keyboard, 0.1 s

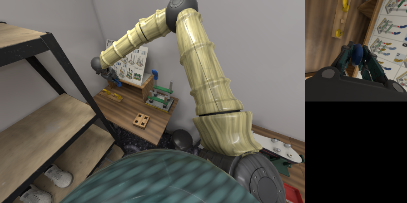R -302 495 676, 4 85 52, 39 -49 78, 24. Base. Head -25 48. Camera 754, 0 74 67, 100 0 0

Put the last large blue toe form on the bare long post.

> d22 r7 s8 x10
